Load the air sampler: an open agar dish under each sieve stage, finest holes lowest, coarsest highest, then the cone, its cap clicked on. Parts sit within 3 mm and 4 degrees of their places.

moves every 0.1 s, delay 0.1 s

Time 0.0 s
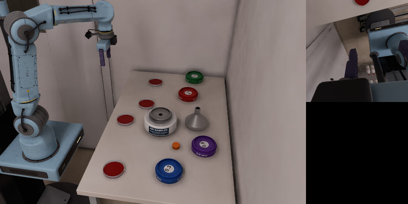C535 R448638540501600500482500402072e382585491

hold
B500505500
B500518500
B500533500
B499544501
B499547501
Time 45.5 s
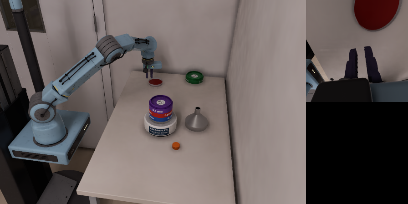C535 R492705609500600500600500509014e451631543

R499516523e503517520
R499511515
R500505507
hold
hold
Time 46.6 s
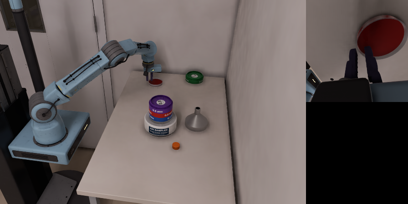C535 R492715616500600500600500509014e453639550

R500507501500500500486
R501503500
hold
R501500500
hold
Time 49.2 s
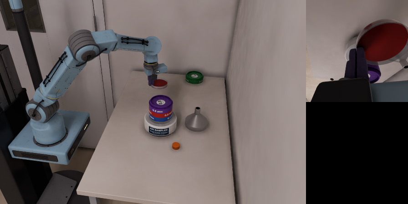C535 R497676539500600500592500539001e431605495

R504486447500495500500
R504491447500495500500
R504498452500495500500
R503504461500495500500
R502508473
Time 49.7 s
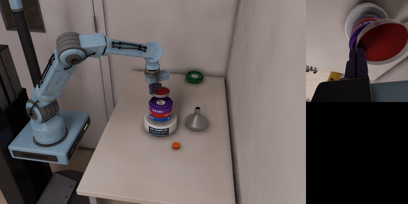C535 R498673513500600500588500548001e424603483

R501509484500498500500
R500506493
R500502498
hold
hold
hold
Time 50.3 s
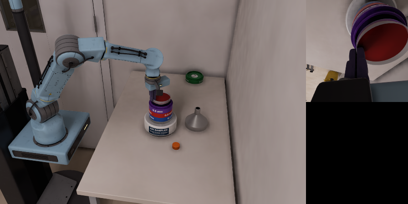C535 R498675508500600500587500550001e424604481

R500505500
R499509500
R499509500
R500507500500500499500
R500506500
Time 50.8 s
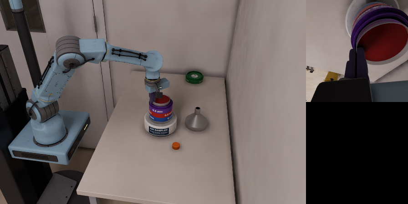C535 R498679508501600500587499550001e425605480

R500505499500500500510
R500502499500500500508
hold
hold
hold
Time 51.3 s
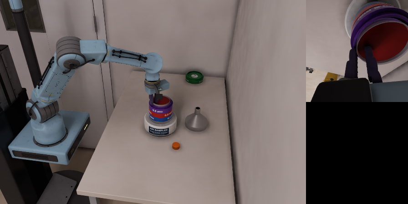C535 R498680508501600500587499550014e425605480

hold
R499495500
R499491501500500500511
R503487509501500499500
R508487519502500497500
R514489532503500495500e508502508
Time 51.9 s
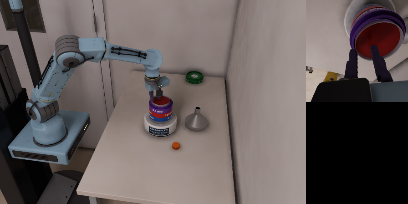C535 R500675512503600502587496550025e425604482

R519492542504500493500e514505512
R522499549504500493500e519508516
R522504551504500493500e521511519
R523508552504500492500e522513521
R523510552504500492500e523514522
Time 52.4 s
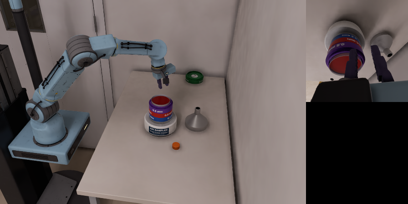C535 R512675538517598509585481549025e435609491

R522512551504500493500
R522515551505500492500
R522517551505500492500
R522517550504500492500
R522519550504500492500
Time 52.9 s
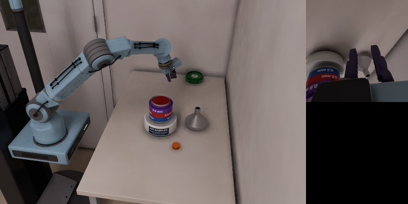C535 R524683566530594517581466547025e448618506

R522520550505500492500
R522521548505500492500
R521522548504500492500e517529533
R521523548504500492500
R521524547505500492500
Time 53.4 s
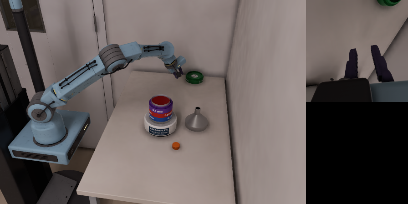C535 R536694593542587524576451544025e458633524

R521526546505500492500
R520528545504500492500
R518527539504500493500
R514524532504500493500
R511519521503501494500
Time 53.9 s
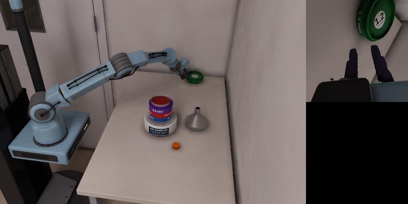C535 R546708615553579531568439539025e462652543

R507513513502500496500
R504506505
R501502501
hold
hold
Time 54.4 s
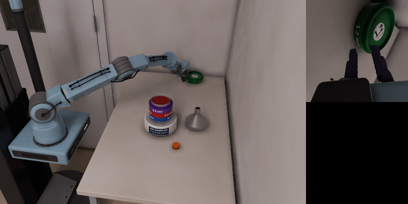C535 R548711618556577532566436538025e462656546

R504504503
R506507505
R506510505
R506508504
R506507503
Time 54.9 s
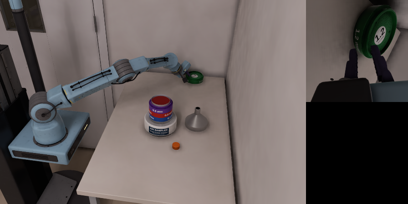C535 R551715620556577532566436538025e462663550

R503505501
R497502498498501502500
R492499495496501506500
R486497492494500510500
R481497489493500513500
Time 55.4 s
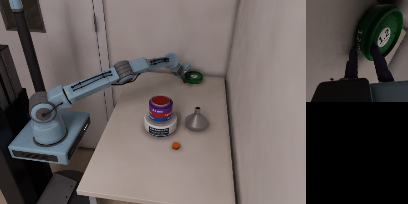C535 R548716619549583527572444541025e462663551

R478497487492500514500
R477497487492500514500
R476497486491500514500
R476497486491500514500
R476497485492500515500
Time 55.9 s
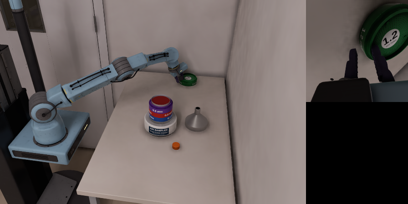C535 R535714612526596514583471547025e461659552

R476497485492500515500
R477497486492500513500
R479497489493500511500
R484498491495500509500
R490499494496500506500
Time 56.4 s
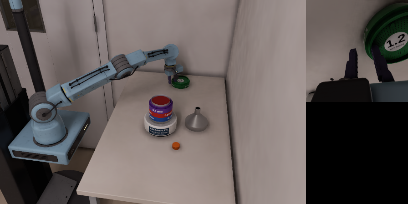C535 R524712605503600502587496549025e460657552

R495499497498500504500
R498500499
hold
R500501500500500500475
R500500500
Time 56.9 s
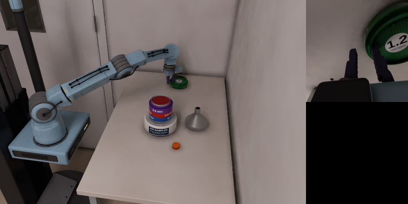C535 R523712604500600500587500549022e460657553

hold
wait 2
R500500500
hold
hold
R499496497
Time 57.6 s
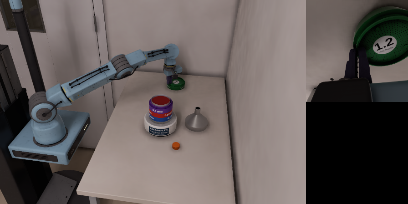C535 R523712604500600500587500549003e460657553

R498491492
R497483485e502479480
R495476478500500499500
R493470469
R490467464
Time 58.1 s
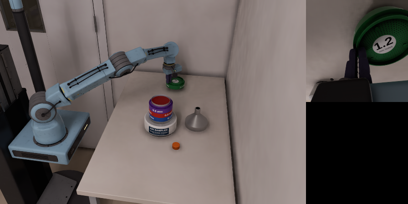C535 R521706598500600500587500549003e460648545

R490468460501500500500
R490469459
R490470457
R489471456e484470461
R489473456
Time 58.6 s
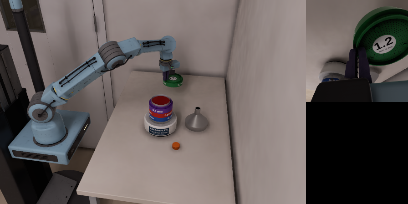C535 R514688574501600500587499549003e452624519

R489474456
R489475455
R489476454501500500500
R489478454
R489479453
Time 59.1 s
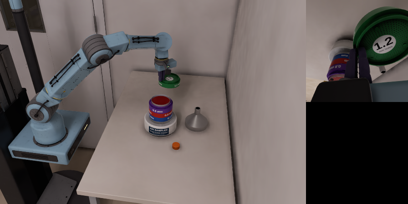C535 R508675549501600501587499550003e439610502

R489481453500500499500
R489483452
R488487451e475487474
R488492451501500500500
R489499456
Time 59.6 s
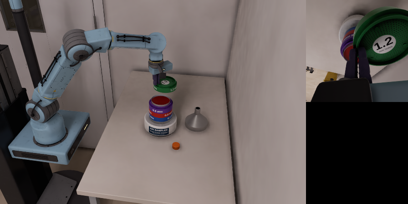C535 R501666523502600501587498550003e425602489

R491505464
R495508475
R497509485
R498505494
hold
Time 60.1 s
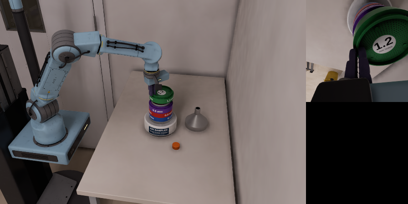C535 R497669508501600501587498550003e421601484

hold
hold
R500504500501500499500
R500509500502500498500
R500509500
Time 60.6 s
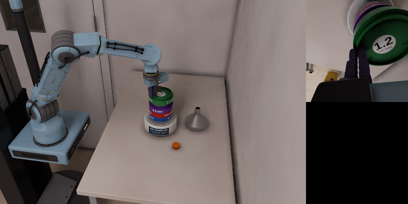C535 R497671508502600503587497550003e420601483

R500507500
R500506500
R499506500
R499505500
R500504500500500500510
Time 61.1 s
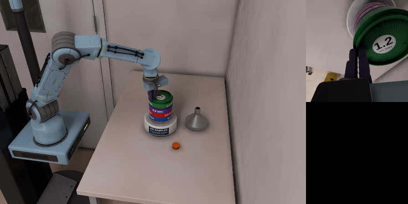C535 R497675508503600503587496550003e421601482

R500503500500500500505
R500501500
hold
hold
hold
R499495499
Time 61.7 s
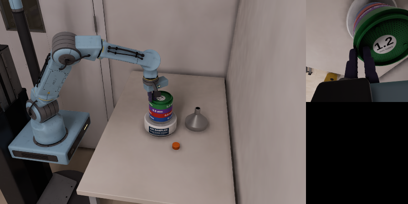C535 R497676508503600503587496550011e421602482

R499490499500500500525
R508488501
R520488503500500499500
R532490505
R540492507501500499500
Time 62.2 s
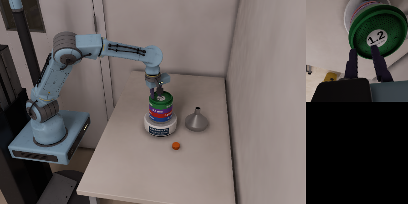C535 R502670508504600503587495549035e426604484

R549498508501500498500
R551504508
R551511508500500498500
R550517508
R547523507500500498500
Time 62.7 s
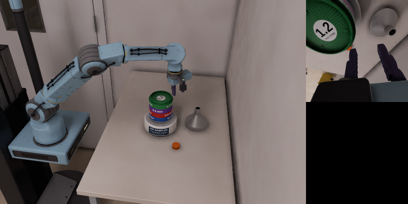C535 R529672512506600504587493549036e449623491

R542529507
R533532505501500498500
R523532504
R512524501500500498500
R505517500
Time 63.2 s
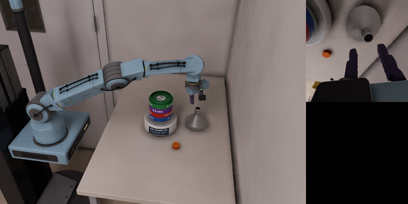C535 R547687515508600505587490549036e462641499

R501508499
hold
hold
hold
R500506501
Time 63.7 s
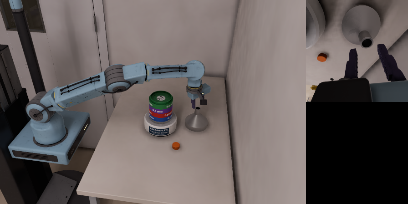C535 R547690515509599505586490549036e462642498

R501512503
R501514502
R501513501e502506494
R501510500
R500507500
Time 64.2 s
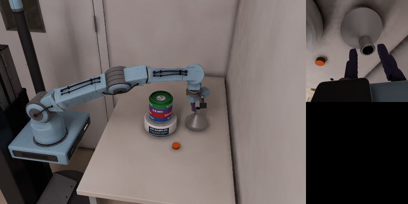C535 R548696516509599505586490549036e464644496

R495506498499499503500
R490506494497499505500
R489507493496500506500
R489505494497501505500
R494503497498500503500
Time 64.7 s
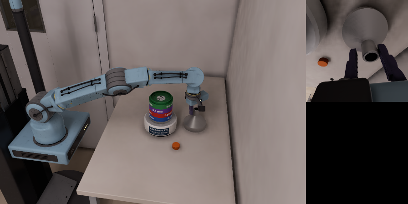C535 R544700514503600501587497550036e463644496

hold
hold
R500500500500500500464
hold
hold
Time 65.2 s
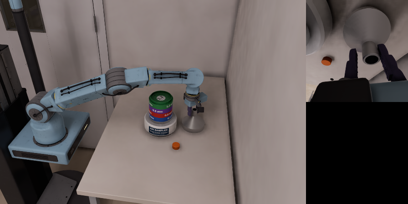C535 R543700513500600500587500550031e463644496

hold
hold
hold
R500494499
R500487499
R500477497
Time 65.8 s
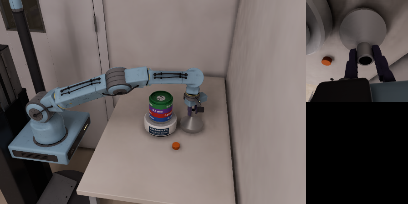C535 R543699513500600500587500550026e463643497

R499468494
R497459487
R495453480
R492453474
R489456471
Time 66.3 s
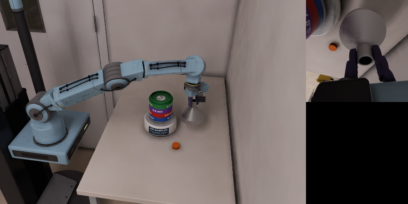C535 R541678506501600500587500550026e460637497

R486459468
R483461468501500500500
R476463471
R470466479
R465473496
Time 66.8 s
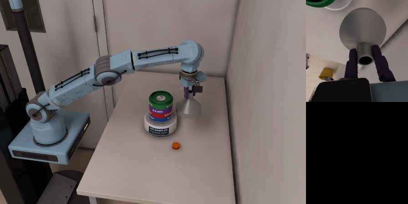C535 R531657490501600501587499550026e449623489

R464481514e461462490
R465489529e464467497
R468496538
R472501539
R476503535
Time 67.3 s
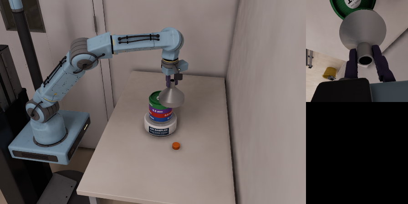C535 R512651502501600500587499550026e431606489

R482505526
R488505515
R493503506
R497501502
hold
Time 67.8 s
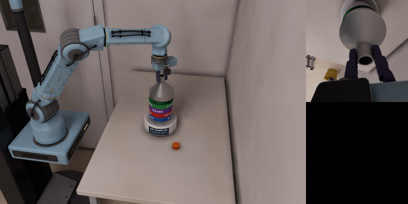C535 R505653512500600501587499550026e426602491

hold
R500502500
R500505500
R500506500
R500505500
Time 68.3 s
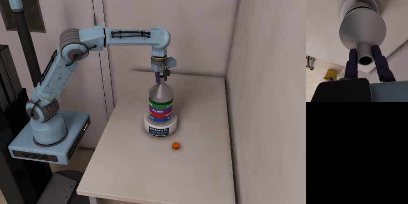C535 R505655512501600501587499550026e426602491

R500504501
R500504500
R499504500
R499504500500500500515
hold
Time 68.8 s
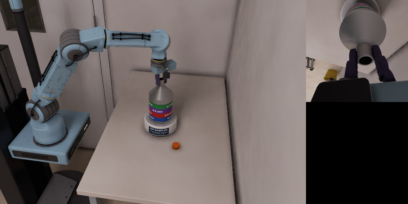C535 R505658512500600501587499550028e426602491

R500501500
hold
hold
hold
R499496499
R499492499
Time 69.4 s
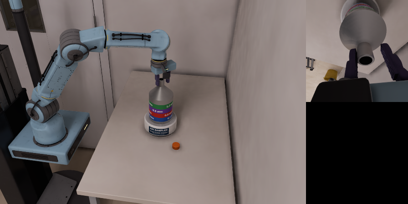C535 R505658512500600501587499550041e426602490

R499485499
R500480498500500500506
R504487491
R509500481
R513516473
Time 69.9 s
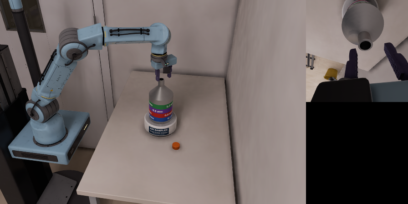C535 R506651508500600501587499550047e426603490

R513527470
R514537469
R513542470
R512544473e514518479
R511546474e514519479
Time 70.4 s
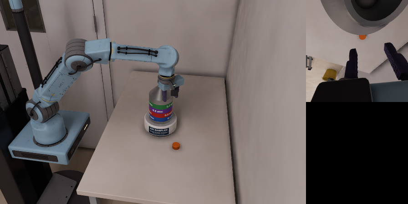C535 R513671491500600501587500550047e433611480

R511547476e514520481
R510547478e515521483
R509548479e514523484
R508548480e514524485
R507544484499501500500e513522487
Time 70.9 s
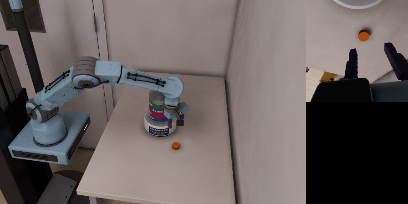C535 R518698479500600501587500550047e441623471

R506538488
R503528493
R501517497
R500508499
hold
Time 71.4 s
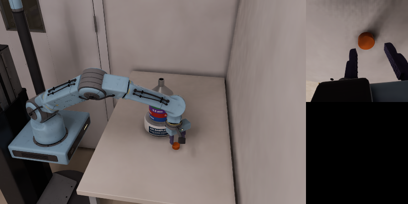C535 R520711475500600500587500549047e445630467

hold
hold
hold
R500506500
R501512500
R501514500500499500500
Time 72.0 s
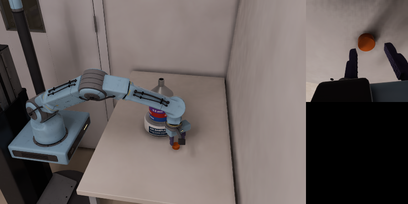C535 R520714475500600500587500549047e446631467

R500512500
R500510500
R500507500500500499460
R501503501500500499460
R501500501500500500460
